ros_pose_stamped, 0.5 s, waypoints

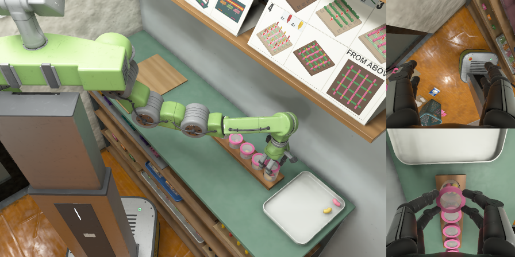R 12 -751 101, 0 0 -100, -65 76 0, 43, tips 19 -29 146, 18 30 146, -18 29 146, -18 -29 146. L 315 368 67, 0 0 -100, 0 -100 0, 126, tips 18 74 147, 18 -74 147, -18 -74 147, -18 74 147. Base. Camera -806 -475 1333, 63 3 -78, 2 -100 -1
right_pose: {position: {x: 0.0125, y: -0.7512, z: 0.1007}, orientation: {x: -0.344, y: 0.939, z: 0.000, w: 0.002}}
right_gripper: {position: 0.0430}
right_thumb: {thumb_x: 0.0190, thumb_y: -0.0289, thumb_z: 0.1461}
right_index: {index_x: 0.0184, index_y: 0.0302, index_z: 0.1462}
right_middle: {middle_x: -0.0184, middle_y: 0.0293, middle_z: 0.1461}
right_ring: {ring_x: -0.0184, ring_y: -0.0285, ring_z: 0.1460}
left_pose: {position: {x: 0.3154, y: 0.3682, z: 0.0671}, orientation: {x: -1.000, y: 0.000, z: 0.000, w: 0.001}}
left_gripper: {position: 0.1261}
left_thumb: {thumb_x: 0.0184, thumb_y: 0.0740, thumb_z: 0.1466}
left_index: {index_x: 0.0184, index_y: -0.0741, index_z: 0.1465}
left_middle: {middle_x: -0.0184, middle_y: -0.0741, middle_z: 0.1465}
left_ring: {ring_x: -0.0184, ring_y: 0.0741, ring_z: 0.1465}
base: {forward: 0.0000, left: 0.0000, turn_left: 0.000}

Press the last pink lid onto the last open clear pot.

right_pose: {position: {x: 0.0064, y: -0.7569, z: 0.0878}, orientation: {x: -0.344, y: 0.938, z: 0.017, w: 0.049}}
right_gripper: {position: 0.0283}
right_thumb: {thumb_x: 0.0183, thumb_y: -0.0096, thumb_z: 0.1396}
right_index: {index_x: 0.0214, index_y: 0.0012, index_z: 0.1362}
right_middle: {middle_x: -0.0154, middle_y: 0.0013, middle_z: 0.1361}
right_ring: {ring_x: -0.0154, ring_y: -0.0015, ring_z: 0.1366}
left_pose: {position: {x: 0.3154, y: 0.3682, z: 0.0670}, orientation: {x: -1.000, y: 0.000, z: 0.000, w: 0.001}}
